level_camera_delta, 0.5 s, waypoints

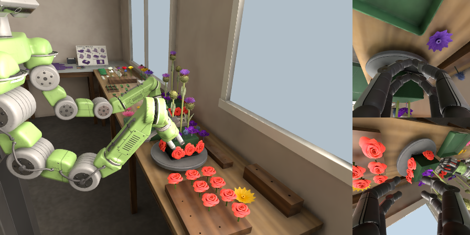R 6 432 792, 25 71 66, -55 -46 70, 43, tips 19 -30 147, 18 30 146, -18 30 146, -18 -30 147. L -36 570 1173, 34 88 -32, 71 -1 71, 0, tips 19 8 146, 18 -5 146, -18 -7 146, -18 7 146. Base. Camera 1530, 2 40 92, 100 -4 0

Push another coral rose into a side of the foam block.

R519597413553518553499t500500500i500499500m500500500r500500500 L500500500t500497500i500503498m500503499r500496499 B500500500
